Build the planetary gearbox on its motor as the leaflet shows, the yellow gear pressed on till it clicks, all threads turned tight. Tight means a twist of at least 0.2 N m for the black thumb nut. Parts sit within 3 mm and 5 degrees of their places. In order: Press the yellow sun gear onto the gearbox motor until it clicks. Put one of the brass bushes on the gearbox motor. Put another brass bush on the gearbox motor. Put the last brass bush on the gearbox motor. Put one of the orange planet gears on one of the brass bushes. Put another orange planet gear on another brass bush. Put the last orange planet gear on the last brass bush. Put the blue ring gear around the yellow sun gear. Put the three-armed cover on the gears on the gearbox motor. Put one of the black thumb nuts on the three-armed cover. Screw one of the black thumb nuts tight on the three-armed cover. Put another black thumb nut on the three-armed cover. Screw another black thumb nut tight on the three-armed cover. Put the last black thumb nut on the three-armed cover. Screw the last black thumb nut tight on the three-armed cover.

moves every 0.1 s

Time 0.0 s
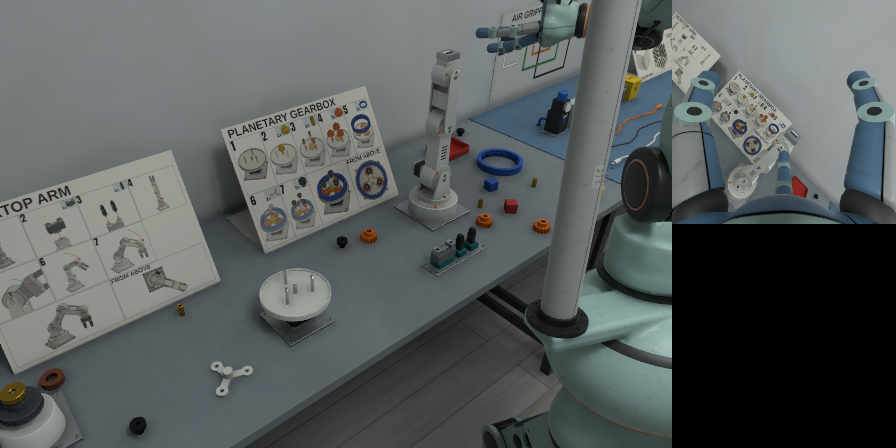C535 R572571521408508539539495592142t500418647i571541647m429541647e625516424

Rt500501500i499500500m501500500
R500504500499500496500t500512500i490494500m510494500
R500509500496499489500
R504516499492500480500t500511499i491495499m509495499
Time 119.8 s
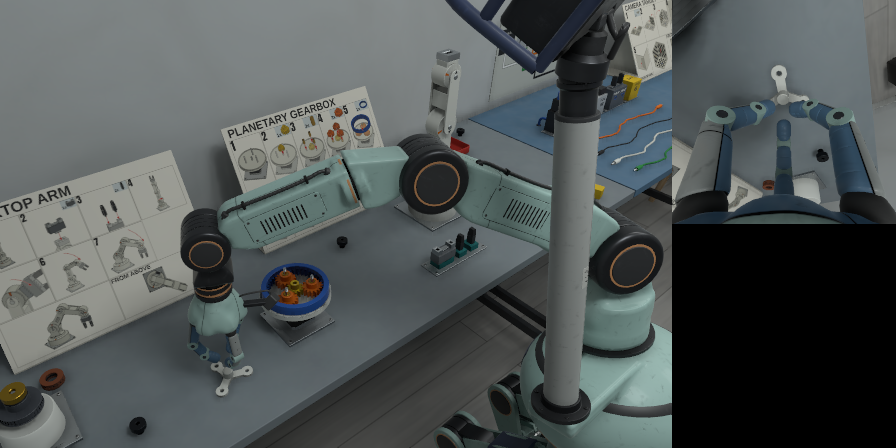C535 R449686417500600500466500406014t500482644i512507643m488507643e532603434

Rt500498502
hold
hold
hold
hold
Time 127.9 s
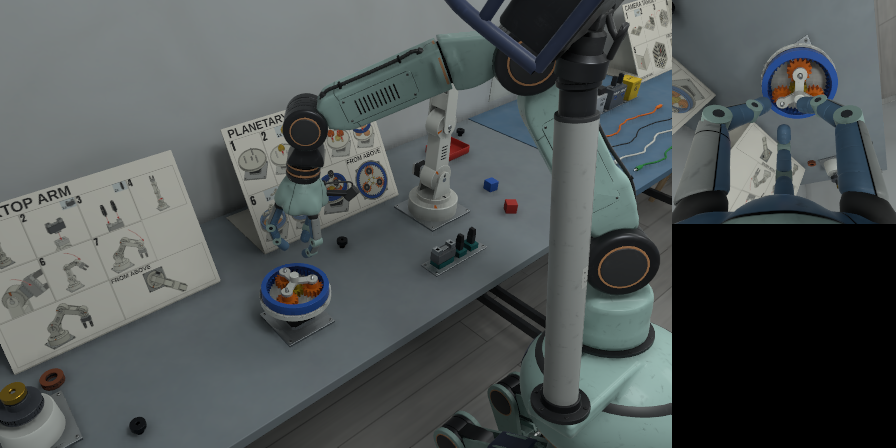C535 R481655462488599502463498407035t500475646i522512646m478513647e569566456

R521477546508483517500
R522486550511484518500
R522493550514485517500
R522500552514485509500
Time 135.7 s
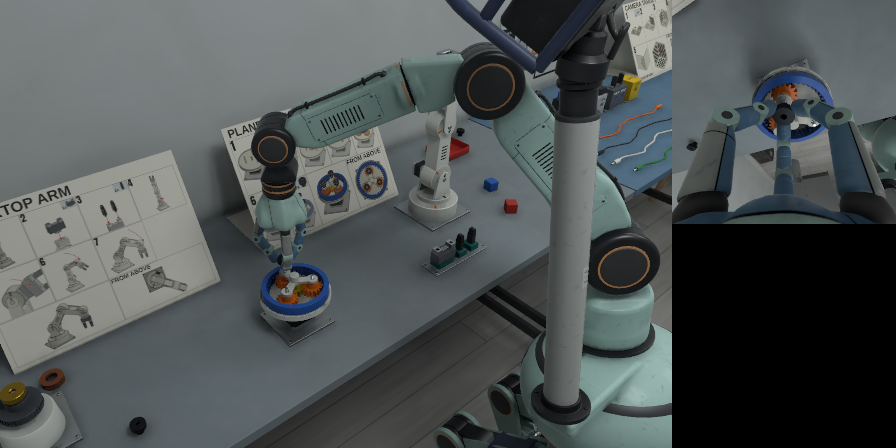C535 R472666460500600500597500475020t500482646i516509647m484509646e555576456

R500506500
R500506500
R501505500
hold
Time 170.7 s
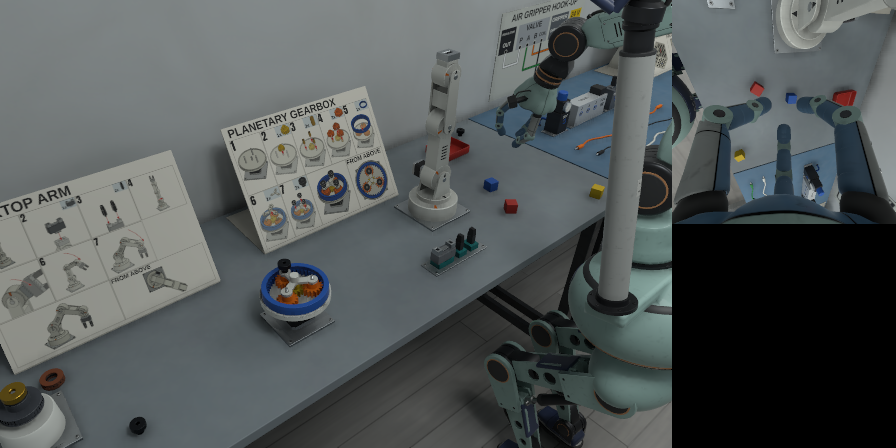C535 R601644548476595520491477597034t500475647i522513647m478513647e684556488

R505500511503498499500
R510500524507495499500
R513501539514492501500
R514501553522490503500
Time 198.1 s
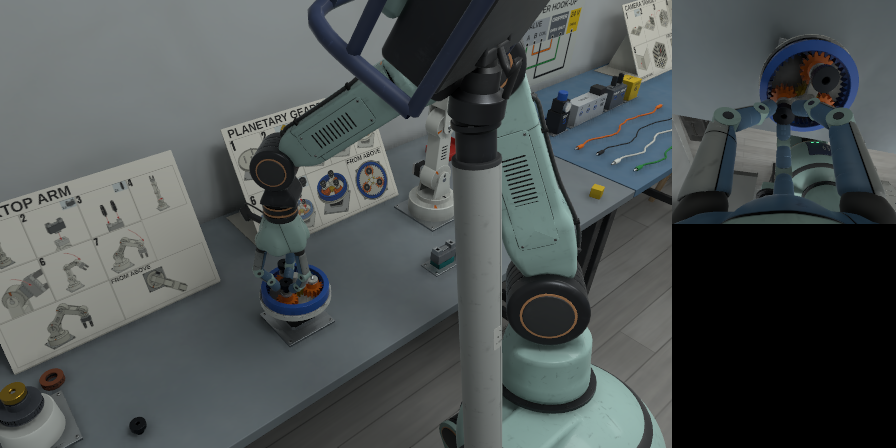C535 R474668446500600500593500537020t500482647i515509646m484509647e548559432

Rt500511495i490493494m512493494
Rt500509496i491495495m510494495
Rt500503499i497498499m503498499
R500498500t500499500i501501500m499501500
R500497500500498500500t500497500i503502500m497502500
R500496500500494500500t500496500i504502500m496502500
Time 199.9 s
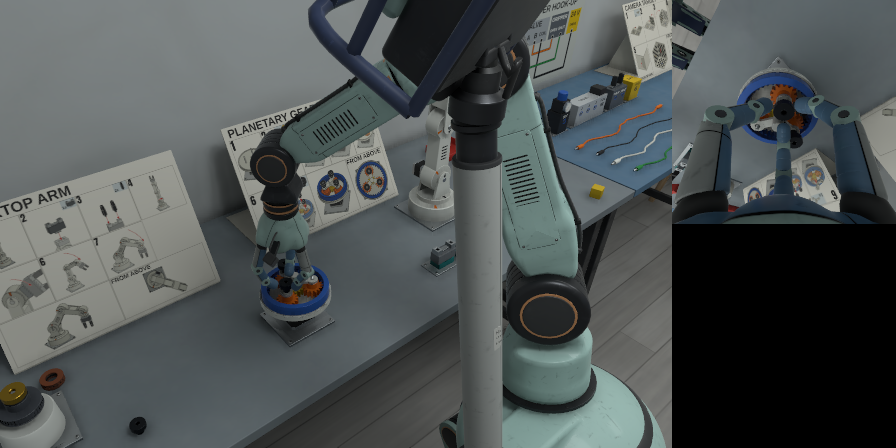C535 R474666446500600500414500552031t500476646i520511646m479511647e549559432

R500500499501443500500
R500500500500444500500
R500500500500445500500
R500500500501444500500
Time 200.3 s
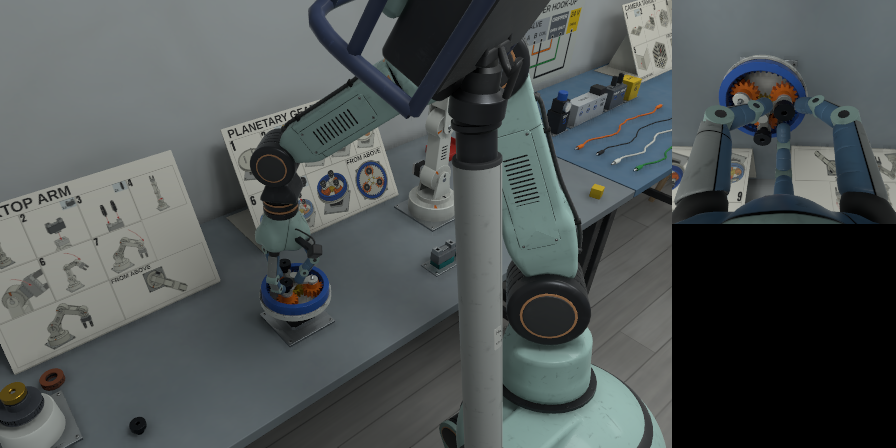C535 R474666446500600500405500469031t500476646i520511646m479511647e549559432

R500500500501444500500
R500500500501445500500
R500500500501445500500
R500500500500443500500
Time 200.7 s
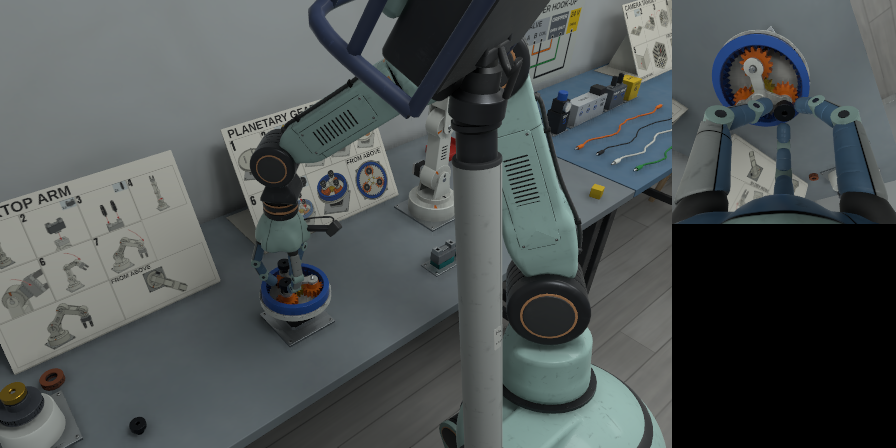C535 R474666446500600500459500409031t500476646i520511646m479511647e549559432

R500500500500443500500
R500500500501443500500
R500500500501444500500
R500500500501443500500
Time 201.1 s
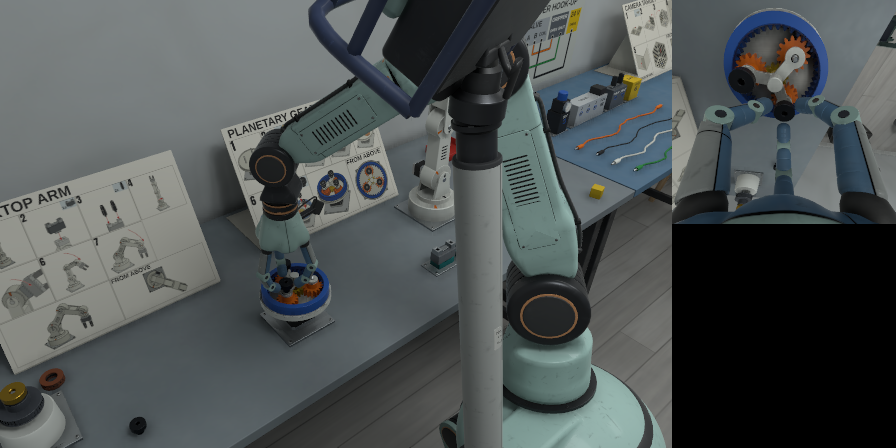C535 R474666446500600500543500410031t500476646i520511646m479511647e549559432

R500500500500445500500
R500500500500447500500
R500503500500460500500
R501505500500475501500
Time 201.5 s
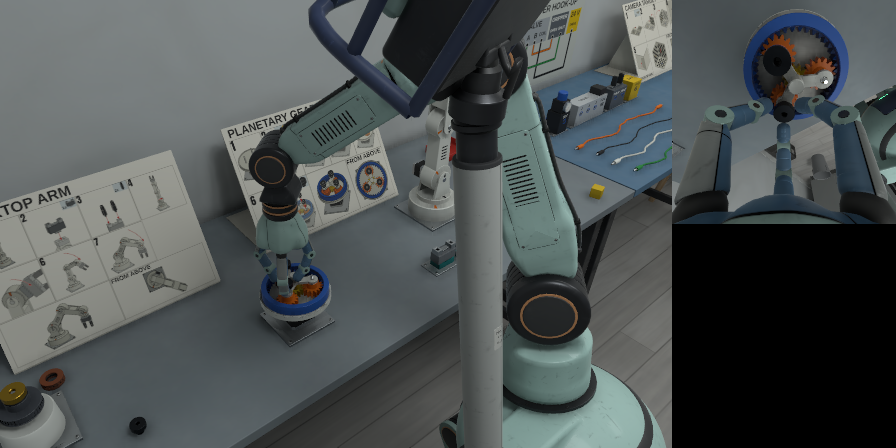C535 R474667446500600500590499457031t500476646i520511646m479511647e548559432

R500504500500488501500
hold
hold
R500500500
Rt500505500i496498500m506497499
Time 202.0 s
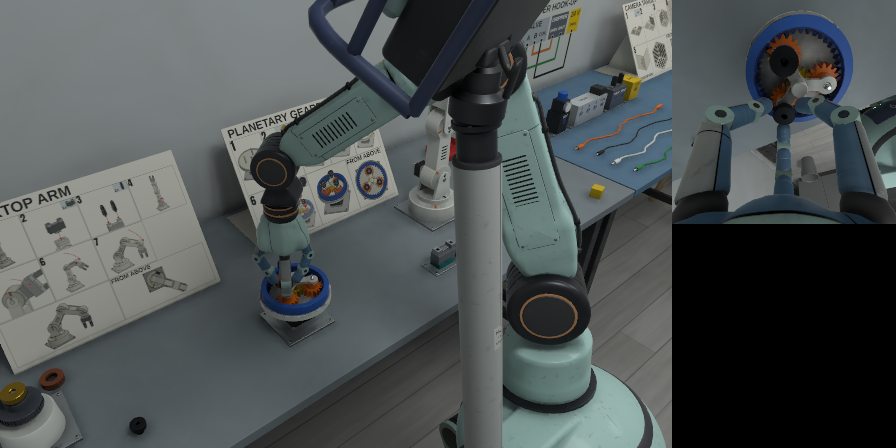C535 R474668446500600500593500463031t500476646i520511646m479511647e548559432

hold
Rt500505500i496498500
Rt500505500i496498500m500501500
Rt500502499i497499499m503499499
Rt500505497i492496496m508495496
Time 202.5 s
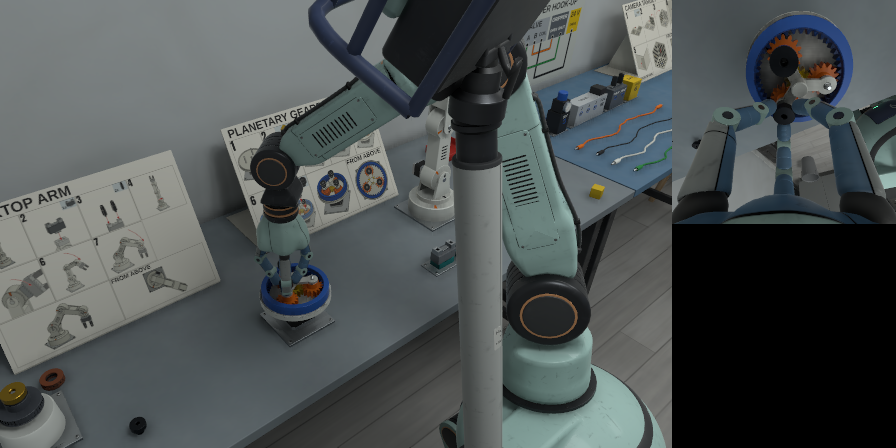C535 R474668446500600500593500462023t500481647i517510647m482510647e548559432

R500500500500503500500t500506497i491495495m511494495
R500500500500522500500t500506497
R500500500500541499500m509495496
R500500500500551499500t500506497
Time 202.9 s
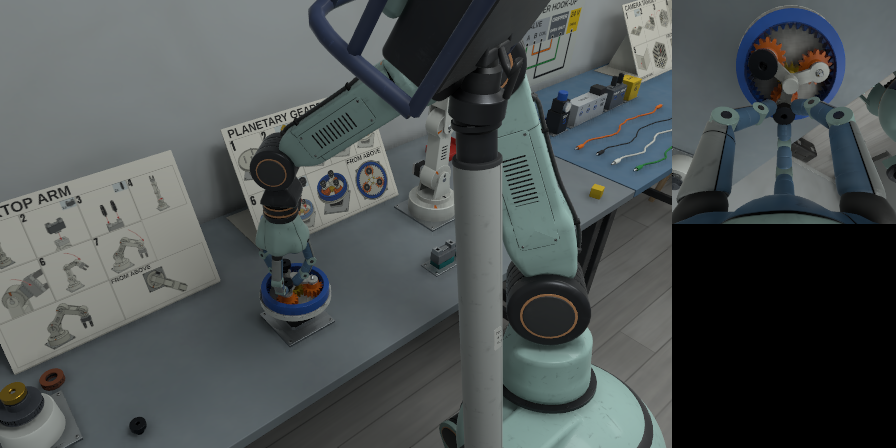C535 R474668446500600500570500428021t500482646i516508646m484510646e548559432

R500500500500552500500t500507497i490496495m510493495
R500499500499552500500t500508496i488495494m511492494
R500499500499552500500
R500500501500552500500
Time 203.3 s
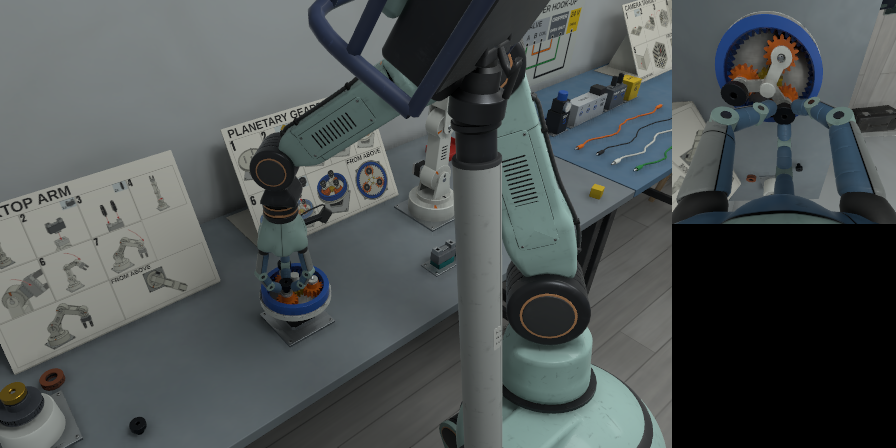C535 R474668446500600500499500400020t500482646i516509646m484509646e548560432

R500499500500553500500m511492494
R500499500499553500500t500508497
R500500500499552500500
R500499500500551500500
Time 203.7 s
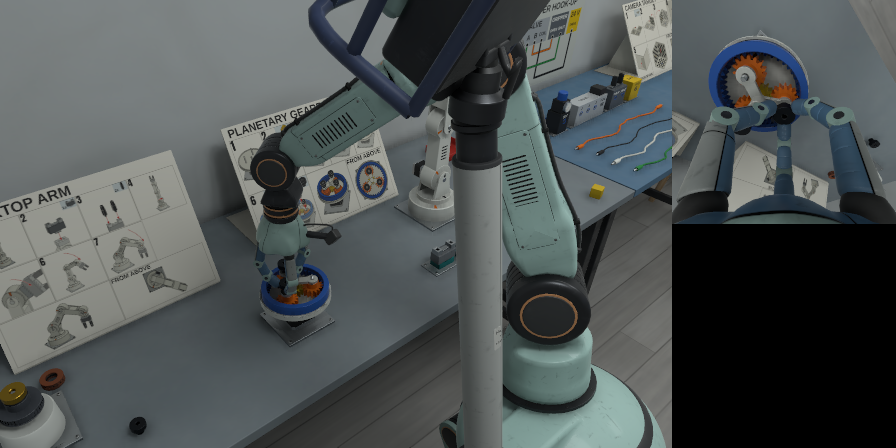C535 R474668446500600500428500430020t500482646i516509646m484509646e548559432

R500499500500553500500
R500500501499553500500
R500499501499552500500
R500499500499552500500
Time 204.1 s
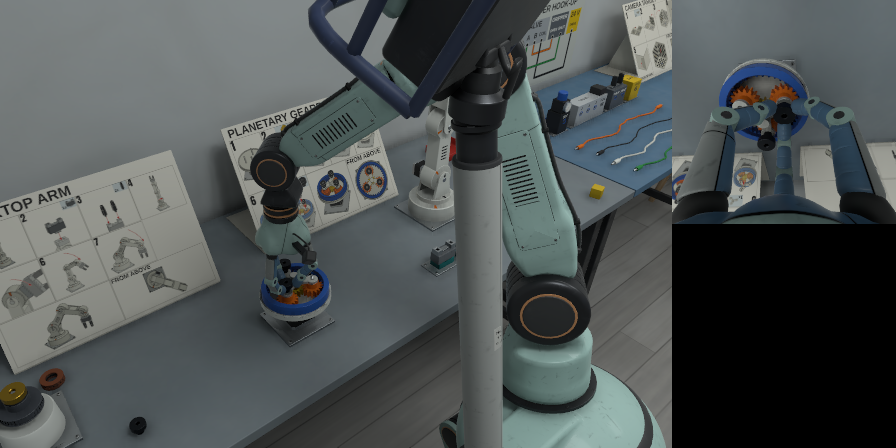C535 R474668446500600500400500502020t500482646i517508646m485509646e548559432

R500499500499552500500
R500499500499553500500
R500499500500552500500i487496494m510491494
R500499500500553500500
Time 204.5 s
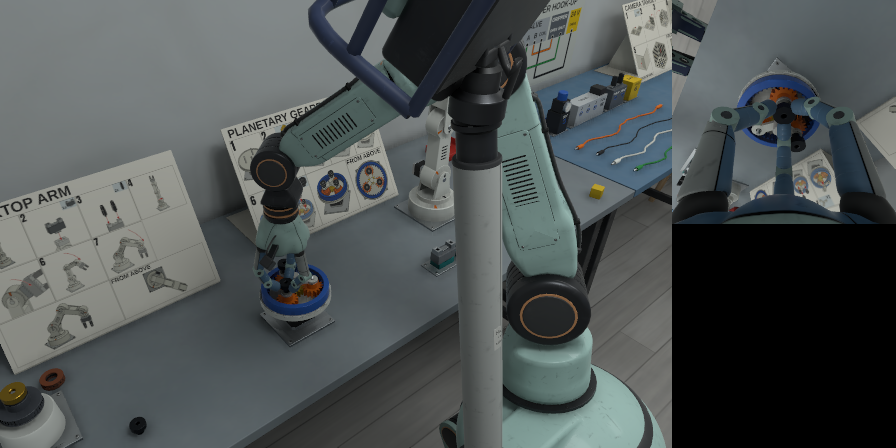C535 R474668446500600500431500572020t500482646i516509646m484509646e548559432

R500499500499553500500
R500499501499553500500
R500499501500552500500
R500499500500552500500
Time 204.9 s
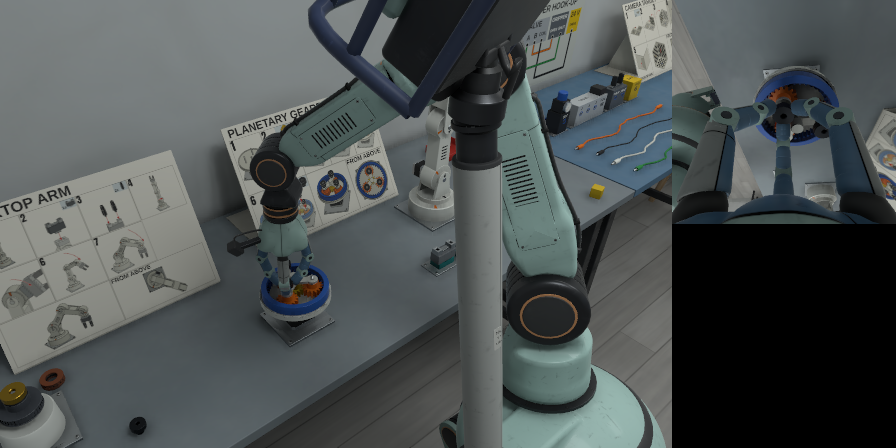C535 R474668446500600500503500600020t500481646i516509646m484508646e548559432

R500499500499551500500
R500499500499553500500
R500499500500553500500
R500499500500553500500
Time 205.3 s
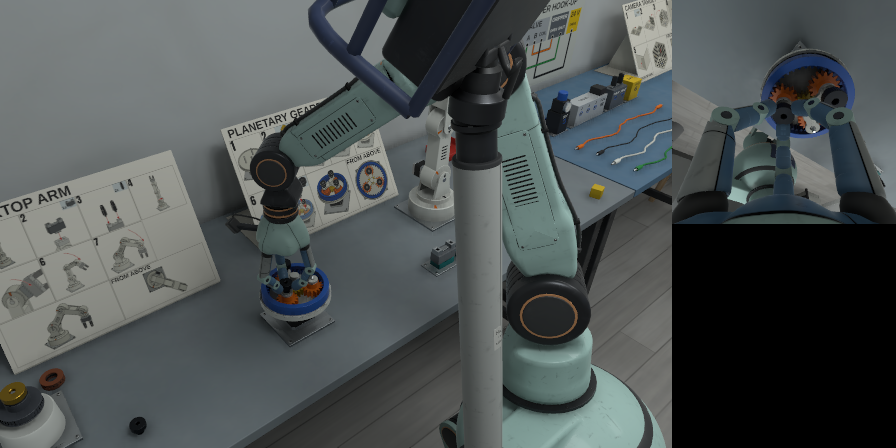C535 R474668446500600500573500569020t500481646i515509646m484508646e548559432

R500499500500548500500
R500499500500530500500
R500499500500510500500
R500499500500502500500t500508497i491495496m510494495
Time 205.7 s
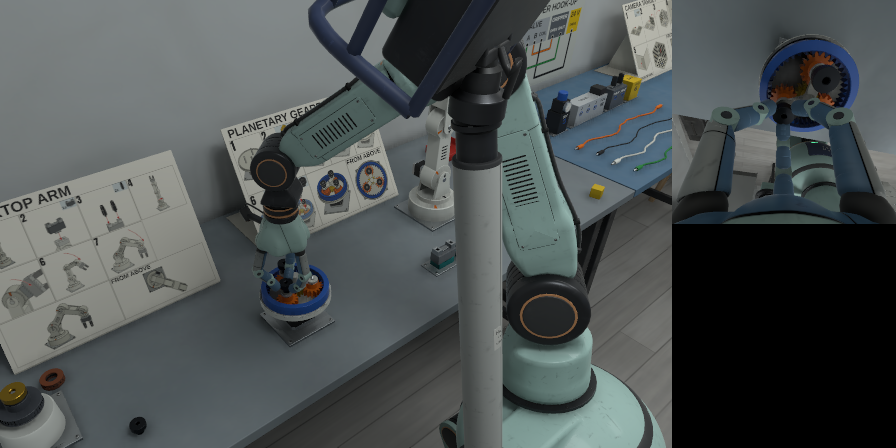C535 R474668446500600500593500538020t500482646i515509646m484508646e548559432

Rt500506497i493496497m508495496
Rt500505498i495497498m506496497
Rt500502499i498499499m502498499
R500498500t500499500i500501500m499500500
R500497500500498500500t500497500i502502500m497501500
R500496500500494500500t500497500i502502500
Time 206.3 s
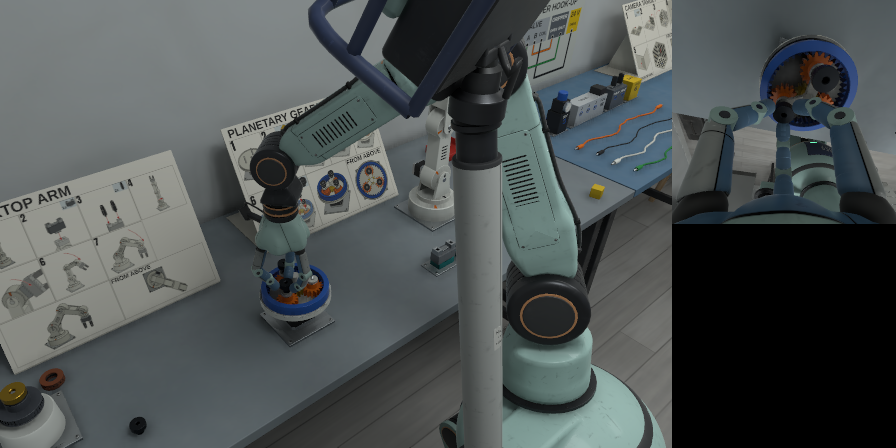C535 R474667446500600500592500540025t500479646i517510647m481509647e548559432

R500497500500484500500
R500498500500472500500i502501500m499501500
R500499500500459500500t500499500m499502500
R500500500500449500500
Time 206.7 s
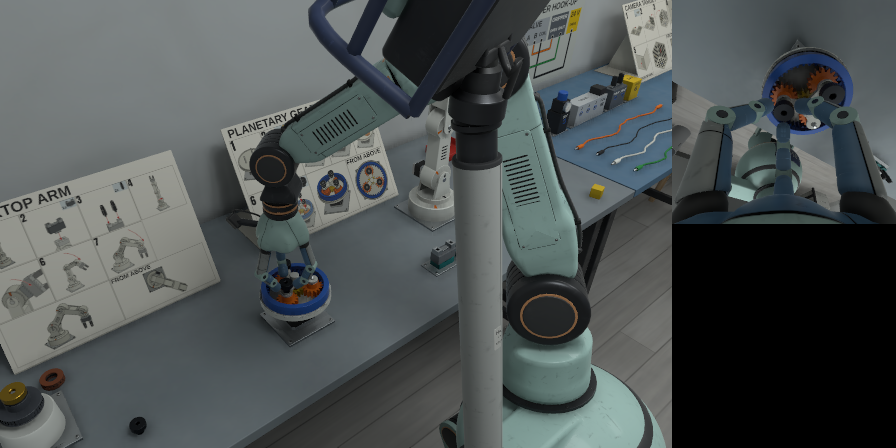C535 R474666446500600500562500578029t500477647i519512647m480511646e549559432

R500500501501445500500i501500500
R500500501501445500500
R501500500500444500500
R500500500500444500500
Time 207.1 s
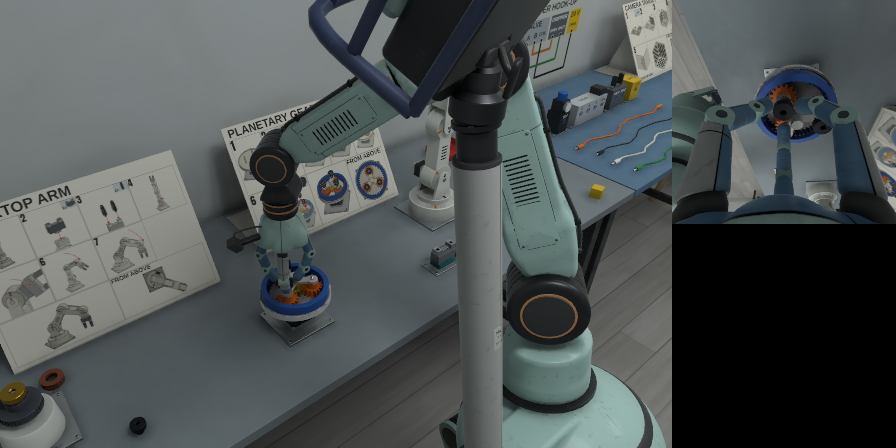C535 R474666446500600500483500599030t500477647i520511647m480512647e549559432

R500500500500444500500
R500500500501445500500
R500500500501445500500
R500500500500444500500
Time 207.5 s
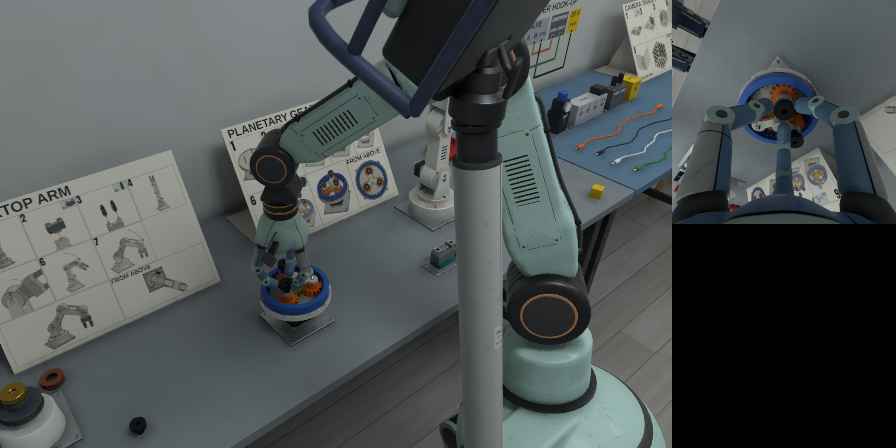C535 R474666446500600500416500554030t500477647i520511647m480512647e549559432

R500500500500444500500
R500500500500445500500
R500500500501445500500
R500500500501446500500
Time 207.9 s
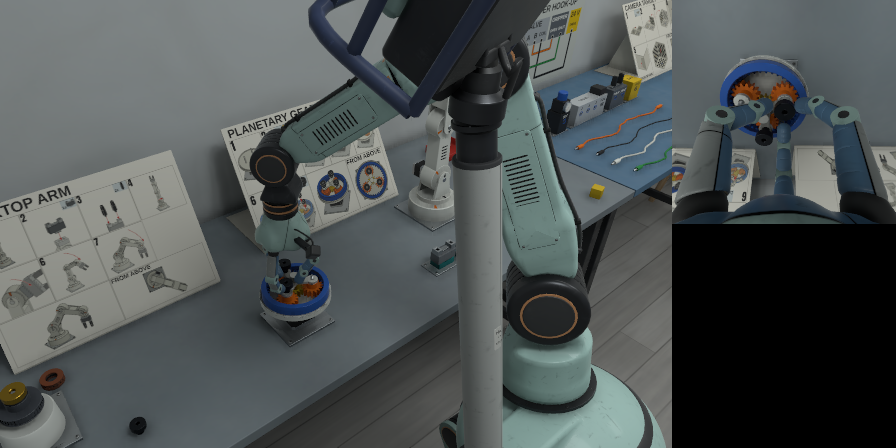C535 R474666446500600500404500473030t500477647i520511647m480512647e549559432

R500500500500445500500
R500500500500445500500
R500500500501445500500
R500500499501444500500
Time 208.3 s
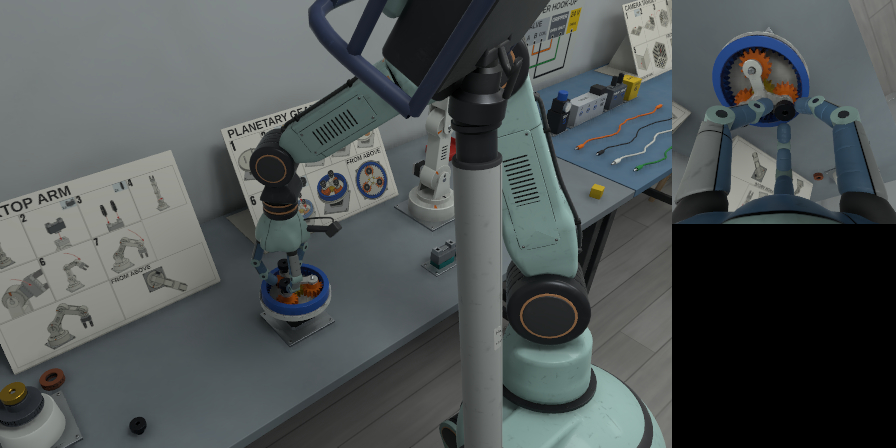C535 R474666446500600500456500410030t500477647i520511647m480512647e549559432

R500500500500445500500
R500501500500448500500
R500504500501461500500
R500506500501475500500
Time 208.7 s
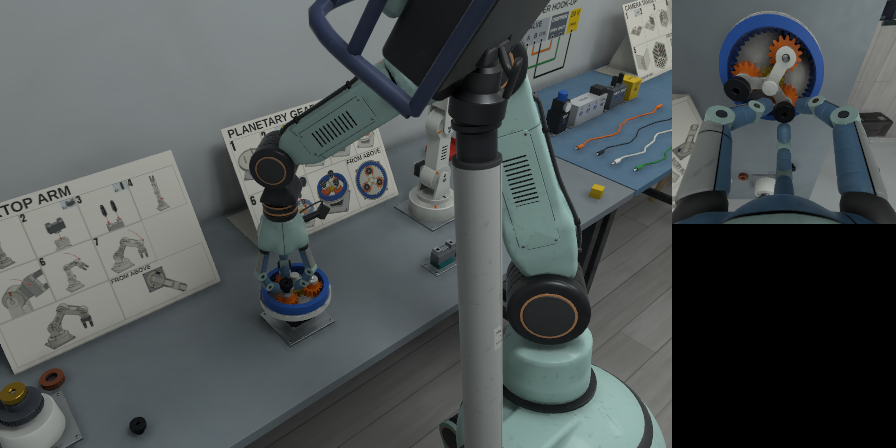C535 R474667446501600500521500402030t500477647i520511647m480512647e548559432

R500504500500487501500
hold
R500500500500500500500
hold
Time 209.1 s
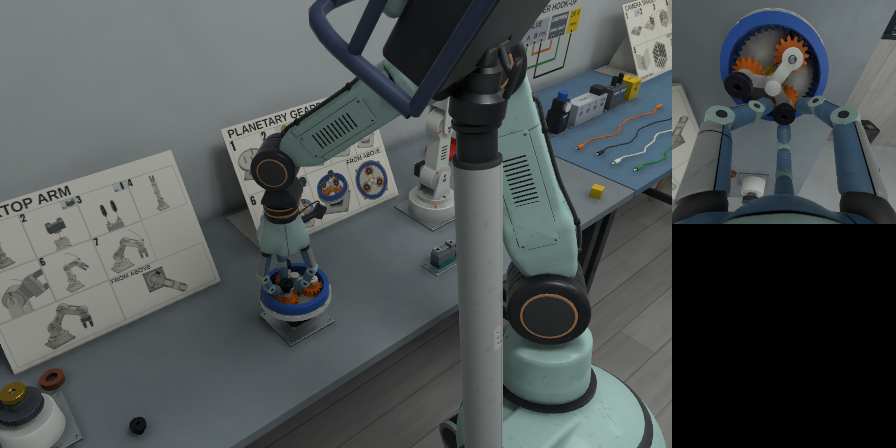C535 R474668446500600500527500404030t500477647i520511647m480512647e548559432

Rt500505500i496498500m504498500
hold
Rt500505500i496498500m504498500
Rt500505500i496497500m504497500
Rt500505498i493496497m507496497
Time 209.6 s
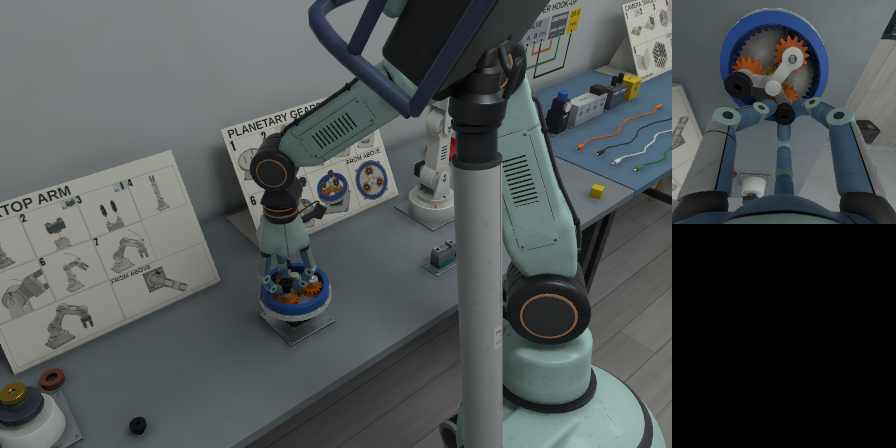C535 R474668446500600500527500404022t500482647i517510647m483510647e548559432

Rt500516491i479488487m521488487
Rt500526483i468481474m532482474
Rt500528481i466480471m534480471
R500499500500503500500t500527482m534481472
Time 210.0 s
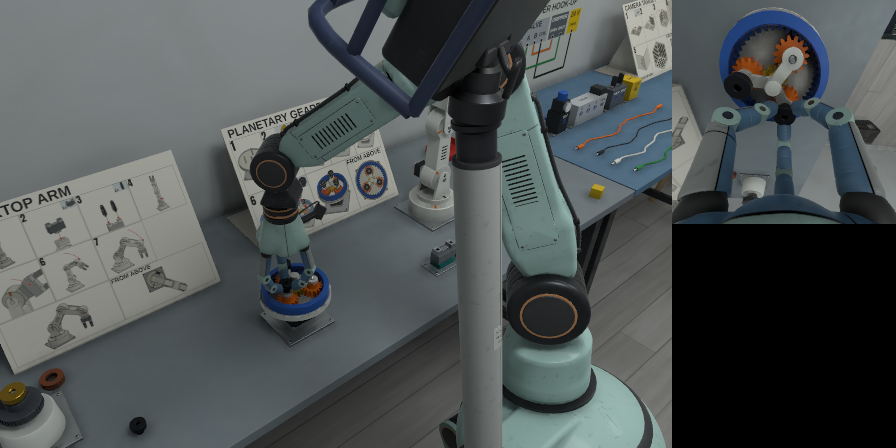C535 R474668446500600500527500404018t500484645i515509646m485509646e548560432

R500499500500521500500t500527483m533481473
R500499500499541500500
R500499500499550500500m532480473
R500499500500551500500
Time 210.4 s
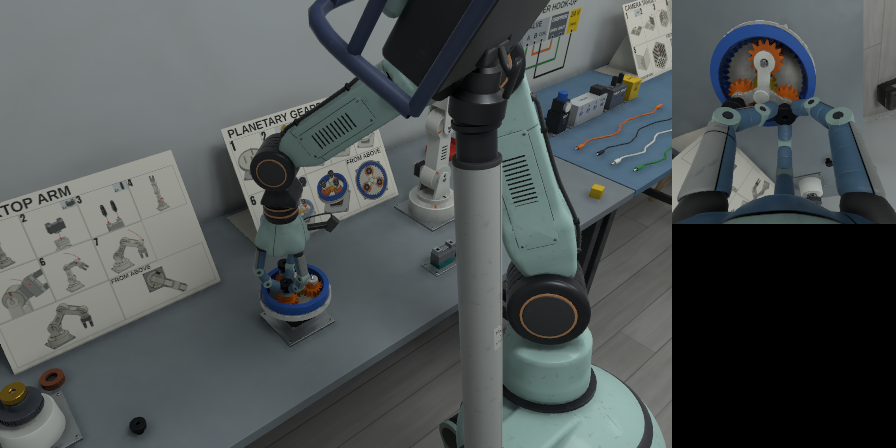C535 R474668446500600500467500405018t500484645i516508646m485510645e548560432

R500499500500550500500
R500499500499552500500
R500499500499551500500
R500499500500551500500i465482472m532479473
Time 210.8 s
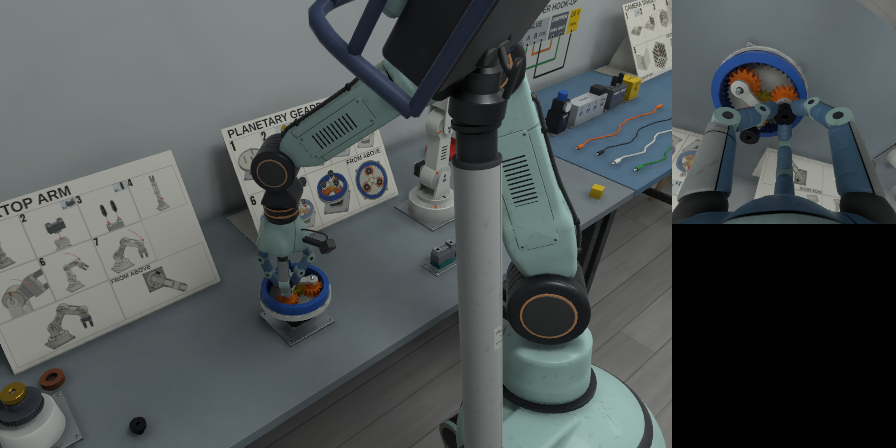C535 R475668446500600500410500456018t500484645i516508646m485510645e548560432

R499499500500551500500
R499499500499551500500
R499499500499552500500
R499499501500552500500
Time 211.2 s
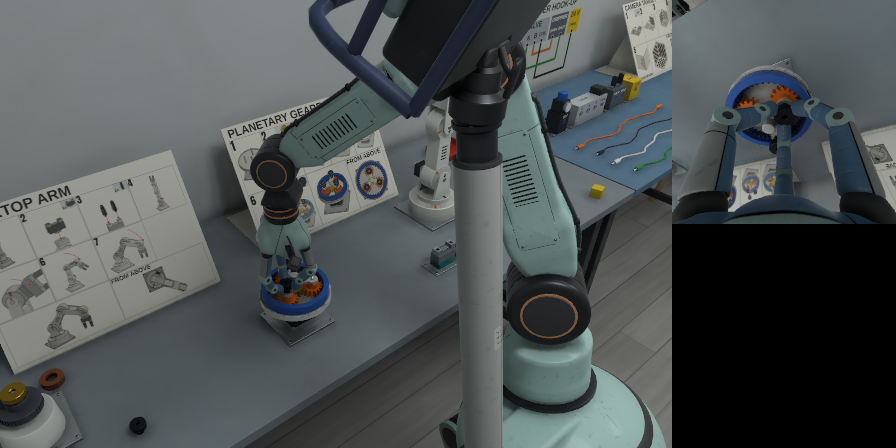C535 R475668446500600500405500531018t500484645i515509646m485509645e548560432

R499498501500551500500
R500498501499551500500
R500499501499552500500
R500499501500549500500
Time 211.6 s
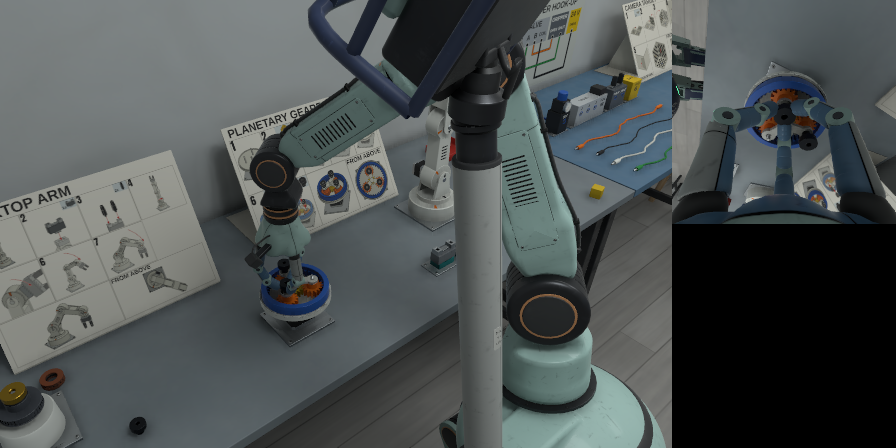C535 R475669445500600500454501589018t500484645i515508646m485509645e548560432

R500498501500543500500
R500498501500536500500
R500499501500532500500
R500499501500528500500
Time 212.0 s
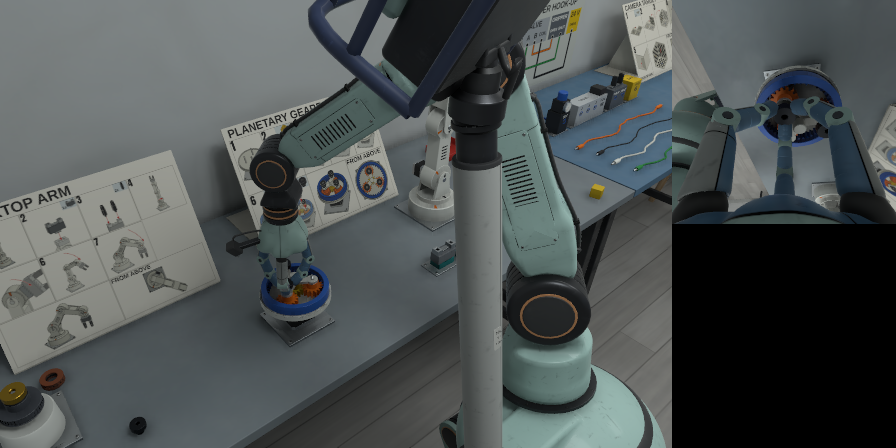C535 R474669445500600500505500600018t500484645i516507646m486510645e548560432

R500498501500525500500
R500498502500522500500i464484472m530478474
R500499502500520500500
R500498501500519501500i463486472m529477474
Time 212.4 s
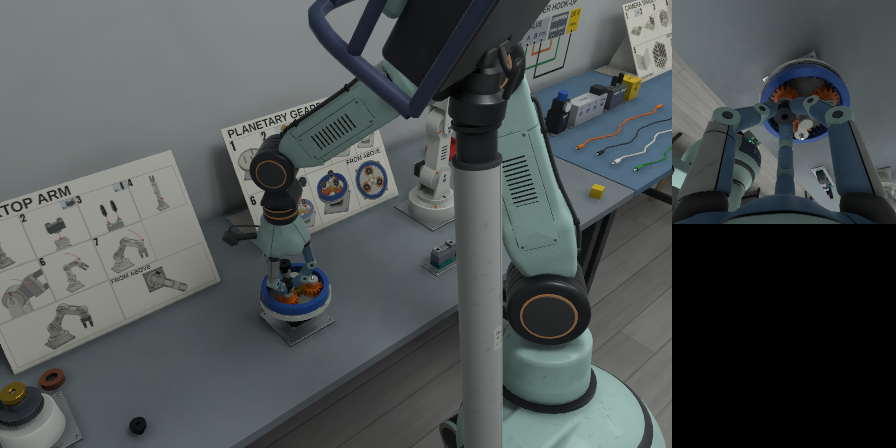C535 R475669445500600500536500593018t500483646i517506646m487511645e548560432

R500498501500518500500
R500499502500516500500
R500498502500511500500i462487472m528476474
R500498502500507500500
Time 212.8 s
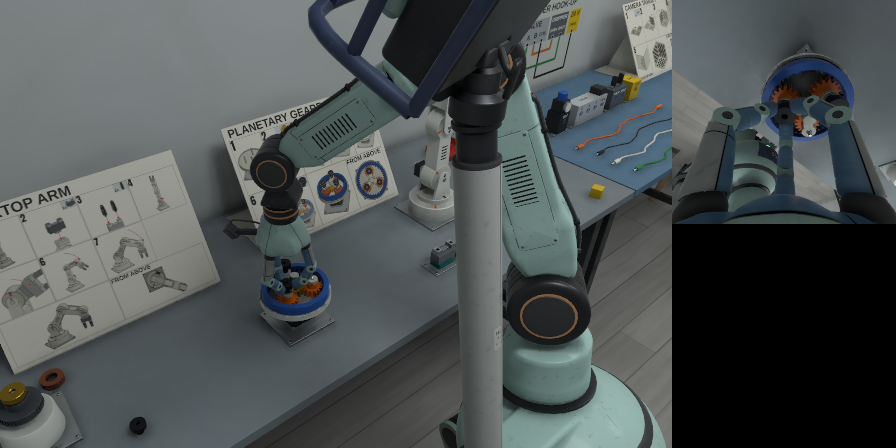C535 R474668445500600500554500584018t500483646i517506646m487511645e548560432

R500499502500506500500
R500498501500505500500
R500498501500505500500t501527483m528475474
R500499502500505500500
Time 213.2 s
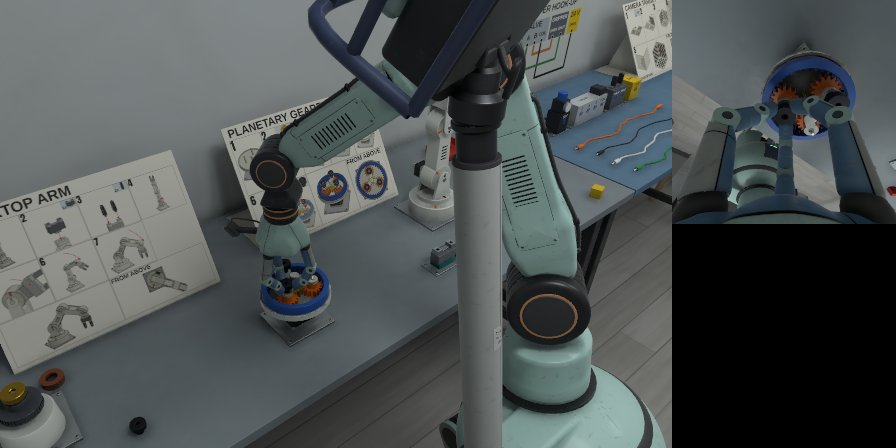C535 R474669445500600500560500580018t500483646i517507646m487511645e548560432

R500500500500499500500t501527483i461488471m528474474
hold
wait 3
R500499500t501520489i471489481m522481483
R500498500t500506497i490497496m507494496
